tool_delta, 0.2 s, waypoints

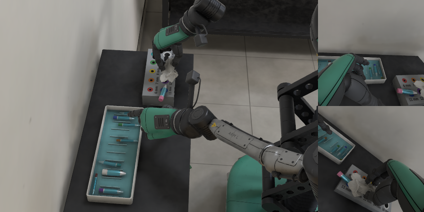R 21 857 905, 0 100 -1, -100 0 7, 9, tips 13 28 125, 24 54 126, 4 50 127, -10 43 56, -22 42 51. L -15 870 742, -7 70 71, 99 0 10, 72, tips 15 13 123, 15 -106 124, 6 -43 74, -10 -40 66, -22 -39 59. Base. Camera 960, 0 75 66, 100 0 0

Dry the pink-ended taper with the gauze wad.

R480501500499500501491t503520494i498492497m500490495r500500501l501499501 L514502514501499499486t500487502i500508502m500500500r500500500l500500500 B500500500
